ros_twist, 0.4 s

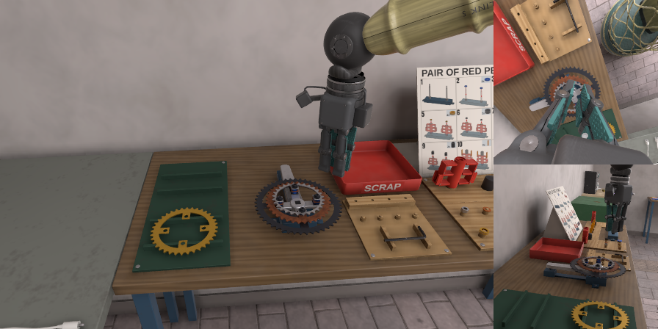R 624 -76 192, -1 0 -100, -62 78 0, 15. Camera 119 229 558, 81 -20 -55, -25 -97 -2

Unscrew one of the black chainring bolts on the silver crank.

twist: {linear: {x: 0.007, y: 0.071, z: -0.080}, angular: {x: -0.01, y: 0.00, z: -1.97}}
gripper: {position: 0.015}
